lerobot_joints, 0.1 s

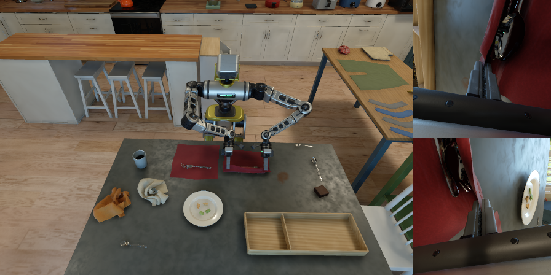R joints 86 1 -123 105 -150 83 34, 446 32 33, 77 1 -64, 64 1 77, 2. L joints 74 68 -114 127 2 -57 8, 442 267 33, 76 1 -65, -65 -1 -76, 2. Torso joints 353. Base. Camera 1450 -19 1210, -73 -6 -68, -7 100 -1
{"right_j1.pos": 86.3, "right_j2.pos": 0.8, "right_j3.pos": -122.5, "right_j4.pos": 104.7, "right_j5.pos": -150.5, "right_j6.pos": 83.3, "right_j7.pos": 34.1, "right_grip.pos": 2, "left_j1.pos": 73.9, "left_j2.pos": 68.4, "left_j3.pos": -114.0, "left_j4.pos": 127.2, "left_j5.pos": 2.1, "left_j6.pos": -57.5, "left_j7.pos": 8.0, "left_grip.pos": 2, "t1.pos": 352.6, "forward.pos": 0.0, "left.pos": 0.0, "turn_left.pos": 0.0}

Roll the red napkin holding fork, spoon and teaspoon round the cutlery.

{"right_j1.pos": 86.3, "right_j2.pos": 0.8, "right_j3.pos": -122.5, "right_j4.pos": 104.7, "right_j5.pos": -150.5, "right_j6.pos": 83.3, "right_j7.pos": 34.1, "right_grip.pos": 32, "left_j1.pos": 73.9, "left_j2.pos": 68.4, "left_j3.pos": -114.0, "left_j4.pos": 127.2, "left_j5.pos": 2.1, "left_j6.pos": -57.5, "left_j7.pos": 8.0, "left_grip.pos": 32, "t1.pos": 352.6, "forward.pos": 0.0, "left.pos": -0.1, "turn_left.pos": 0.0}
